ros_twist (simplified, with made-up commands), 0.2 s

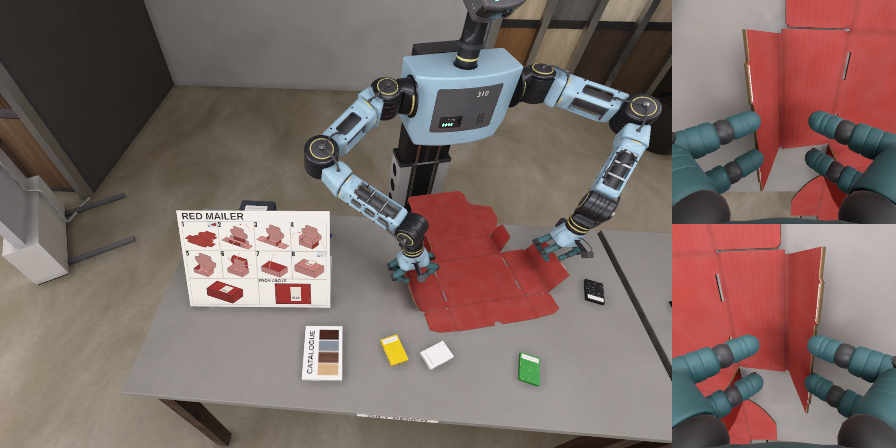R 454 -216 69, 0 17 -98, -1 -98 -17, 35, tips 19 -26 111, 19 25 109, -19 25 109, -19 -26 110. L 459 211 69, 0 -17 -98, -1 -98 17, 34, tips 19 26 110, 19 -25 109, -19 -25 109, -19 26 110. Base. Camera 1003 -533 986, -65 10 -75, 17 99 -1

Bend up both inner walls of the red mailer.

right_twist: {linear: {x: 0.005, y: 0.121, z: 0.021}, angular: {x: 0.52, y: -0.02, z: 0.01}}
right_gripper: {position: 0.034}
right_thumb: {thumb_x: 0.000, thumb_y: 0.000, thumb_z: 0.000}
right_index: {index_x: 0.000, index_y: -0.005, index_z: -0.006}
right_middle: {middle_x: 0.000, middle_y: 0.000, middle_z: 0.000}
right_ring: {ring_x: 0.000, ring_y: 0.000, ring_z: 0.000}
left_twist: {linear: {x: 0.001, y: -0.121, z: 0.023}, angular: {x: -0.51, y: 0.01, z: 0.00}}
left_gripper: {position: 0.035}
left_thumb: {thumb_x: 0.000, thumb_y: 0.000, thumb_z: 0.000}
left_index: {index_x: 0.000, index_y: 0.000, index_z: 0.000}
left_middle: {middle_x: 0.000, middle_y: 0.000, middle_z: 0.000}
left_ring: {ring_x: 0.000, ring_y: 0.000, ring_z: 0.000}
cmd_vel: {linear: {x: 0.000, y: 0.000}, angular: {z: 0.00}}
